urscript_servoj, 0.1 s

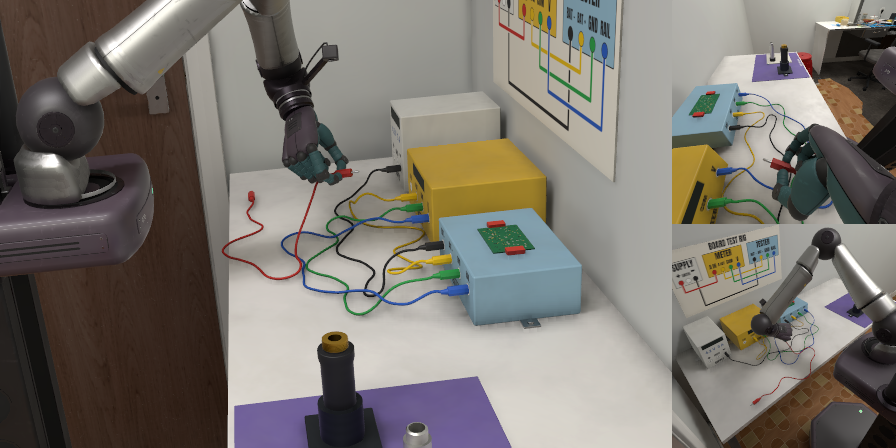R joints -3 55 55 104 107 -93 37, 456 163 112, 56 -12 -82, -40 -91 -14, 2, tips 18 34 106, 18 58 108, 7 45 63, -10 43 56, -22 42 51. Torso joints 684. Base. Camera 343 -1234 608, 6 92 -38, 99 -10 -7
servoj([-0.0587, 0.9640, 0.9556, 1.8162, 1.8761, -1.6289, 0.6490])
rq_move(249)
set_thumb([0.018, 0.034, 0.106])
set_index([0.018, 0.058, 0.108])
set_middle([0.007, 0.045, 0.063])
set_ring([-0.010, 0.043, 0.056])
set_little([-0.022, 0.042, 0.051])
set_torso([0.684])
set_base([0.000, 0.000, 0.0000])

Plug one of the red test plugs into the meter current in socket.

servoj([-0.1509, 1.0520, 0.9479, 1.6903, 1.7917, -1.5907, 0.4962])
rq_move(255)
set_thumb([0.018, 0.041, 0.102])
set_index([0.020, 0.049, 0.103])
set_middle([0.007, 0.044, 0.063])
set_ring([-0.011, 0.042, 0.056])
set_little([-0.021, 0.041, 0.051])
set_base([0.000, 0.000, 0.0002])
